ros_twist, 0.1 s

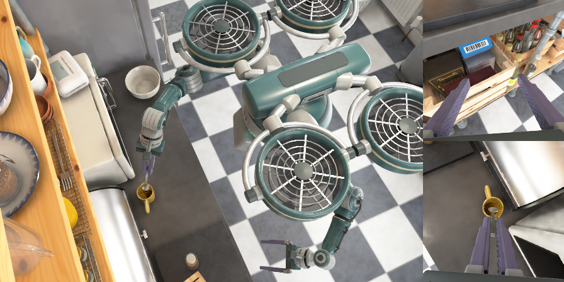R 497 -19 1099, 33 27 -90, 82 -56 13, 9. L 218 369 865, 66 -44 -61, -46 -88 13, 80. Camera 469 435 2260, -17 -37 -91, -92 40 1

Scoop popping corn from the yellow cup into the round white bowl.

right_twist: {linear: {x: 0.000, y: 0.000, z: 0.000}, angular: {x: -0.04, y: 0.04, z: 0.01}}
right_gripper: {position: 0.000}
left_twist: {linear: {x: 0.000, y: 0.000, z: 0.000}, angular: {x: 0.00, y: 0.00, z: 0.00}}
left_gripper: {position: 0.080}
